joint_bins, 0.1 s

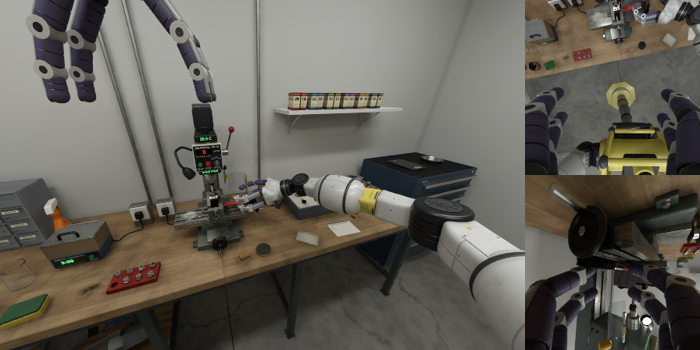R joints 86 25 -95 62 -26 32 14, 1005 13 180, 35 87 -34, -94 35 -7, 68, tips 29 -47 235, 29 46 234, -29 47 235, -29 -46 234. L joints 160 15 -126 71 -26 107 -47, 544 173 694, 0 0 -100, 0 -100 0, 202, tips 29 117 235, 29 -117 235, -29 -117 235, -29 117 235. Torso joints 582. Camera 162 -10 682, 91 -10 -41, -11 -99 0

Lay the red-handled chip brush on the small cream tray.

128 129 128 131 128 126 128 87 128 128 128 128 128 128 128 128 128 128 128 128 128 128 128 128 128 128 128 255 128 128 128 128 128 128 128 128 128 128 128 128 128
